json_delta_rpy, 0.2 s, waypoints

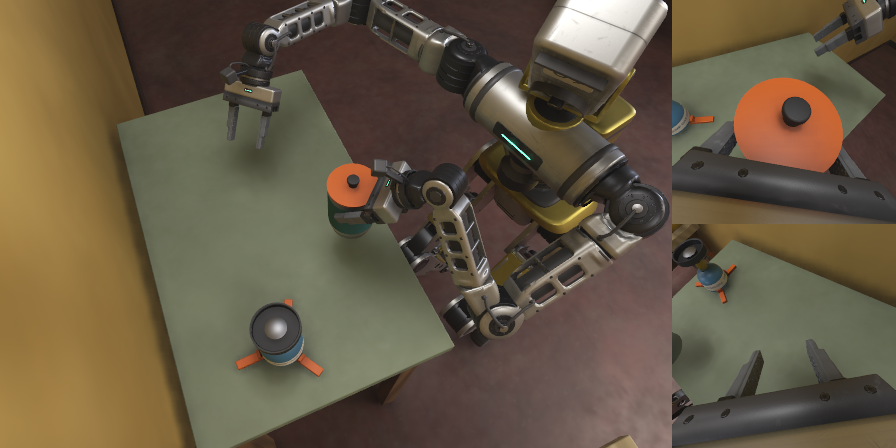R 500 -393 176, 53 37 -76, 58 -82 0, 60. L 405 -123 201, 41 -66 -63, -85 -53 0, 95. Base. Camera 711 265 961, -28 -41 -87, -82 57 0

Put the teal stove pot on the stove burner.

{"left": {"position": {"x": 31.0, "y": 26.1, "z": 22.0}, "rotation": {"roll": 0.0, "pitch": 0.0, "yaw": 6.0}, "grip": 0.77}}
